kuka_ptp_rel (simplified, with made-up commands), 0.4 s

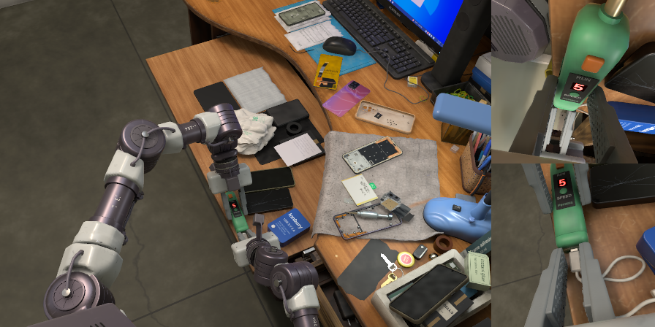R joints 63 -8 -73 75 -47 -23 -113, 487 318 673, 16 75 -64, 98 -21 0, 16. L joints 98 52 -119 61 -74 50 -4, 501 374 676, -14 -56 -82, 97 -23 0, 34. Torso joints 480. Camera 146 -228 1833, 32 51 -80, 84 -54 0

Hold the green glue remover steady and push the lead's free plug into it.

R: PTP_REL {A1 -0.12, A2 0.28, A3 0.04, A4 0.53, A5 -0.03, A6 -0.37, A7 0.28}
R: GRIP(0.0)
L: GRIP(14.7)
